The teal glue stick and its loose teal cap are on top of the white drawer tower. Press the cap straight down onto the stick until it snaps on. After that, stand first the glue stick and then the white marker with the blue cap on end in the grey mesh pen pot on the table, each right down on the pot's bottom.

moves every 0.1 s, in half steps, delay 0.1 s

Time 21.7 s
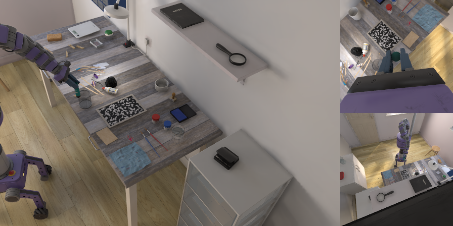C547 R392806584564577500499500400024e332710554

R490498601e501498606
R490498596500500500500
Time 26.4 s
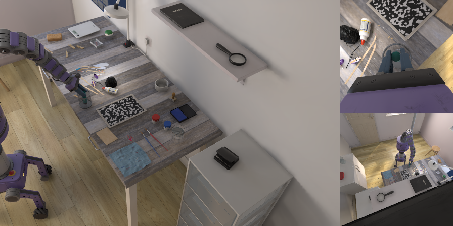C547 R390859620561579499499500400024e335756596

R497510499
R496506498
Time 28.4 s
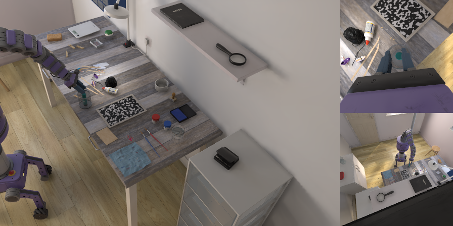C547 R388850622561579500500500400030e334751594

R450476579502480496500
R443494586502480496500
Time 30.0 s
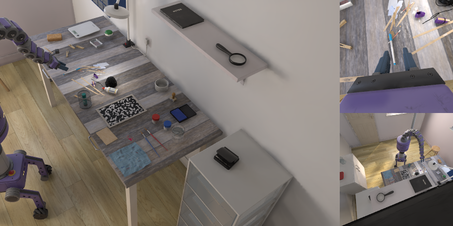C547 R342866694558572539556500417037e298766643

R491502513
R498498504502498499500
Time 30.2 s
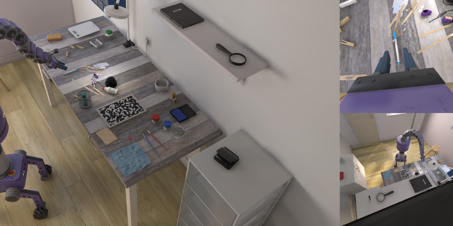C547 R340867696557571540558500418037e296768646

hold
hold
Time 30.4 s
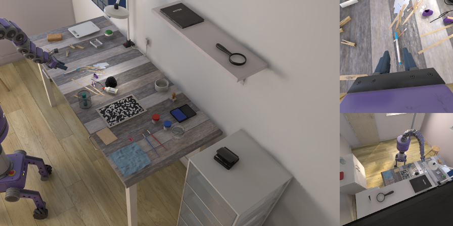C547 R340867697557571541558500419037e296768646

R500506496500500500494
R497520495500502500484
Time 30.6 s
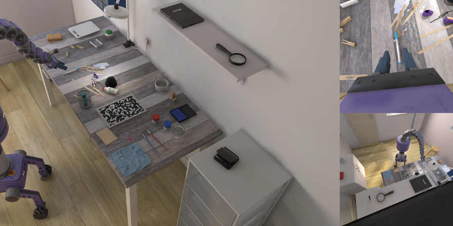C547 R340867697557571541558500419037e296768646

R494538494
R493550493500502500494
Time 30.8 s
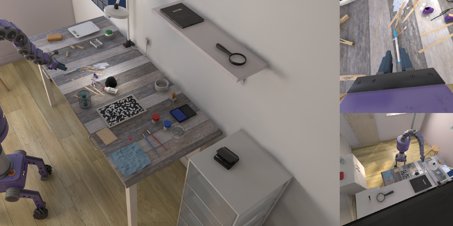C547 R340870696557571541558500418021e295770646

R494542494
R495526496
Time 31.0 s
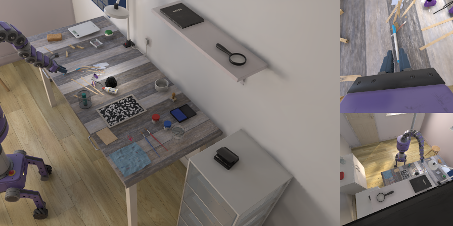C547 R340877696558571540557500418019e294776648

R497518495
R498512497
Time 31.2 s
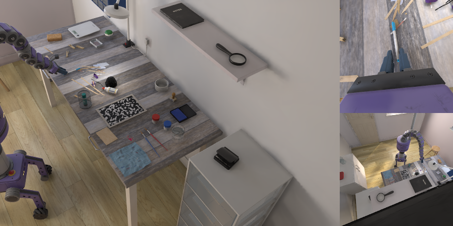C547 R339879696558571540557500418019e293779649

hold
hold
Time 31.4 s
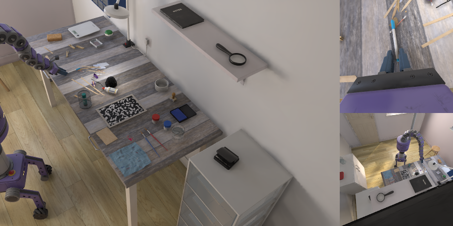C547 R339880696558571540557500418019e293780649

R498498497500500500497
R498496497
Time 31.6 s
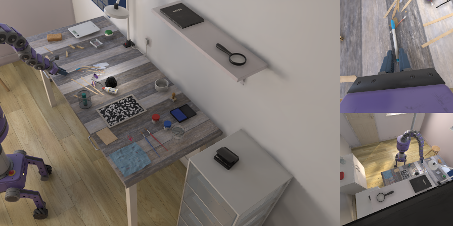C547 R339880696558571540557500418019e293780649

hold
R499496498500500500497
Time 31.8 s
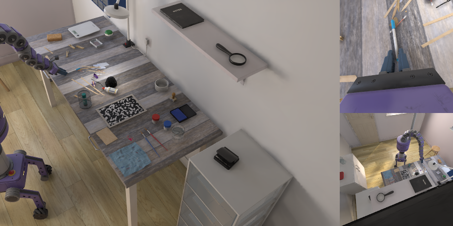C547 R339880696558571540557500418016e293780649

hold
R499496498500500500497
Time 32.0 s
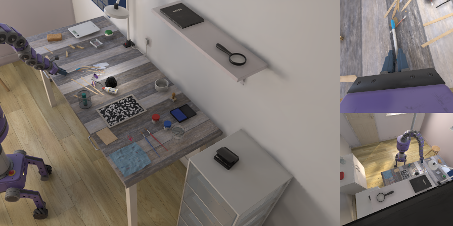C547 R339880696558571540557500418013e293780649

hold
R501496497500500500497
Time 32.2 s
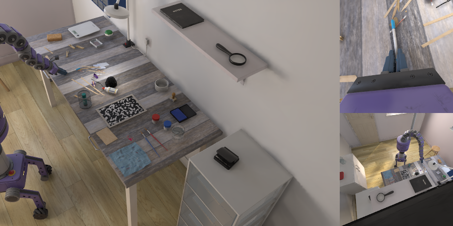C547 R339880696558571540557500418010e293780649

hold
hold
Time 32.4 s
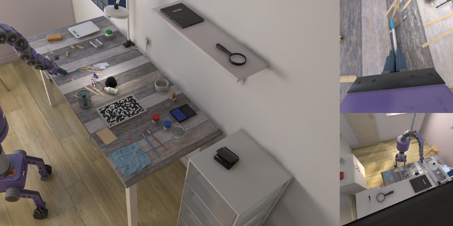C547 R339880696558571540557500418007e293780649

R498484497
R498466497
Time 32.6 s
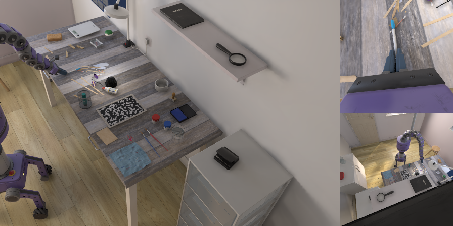C547 R339880696558571540557500418007e293780649

R500442496495494496500
R502426492490486492500
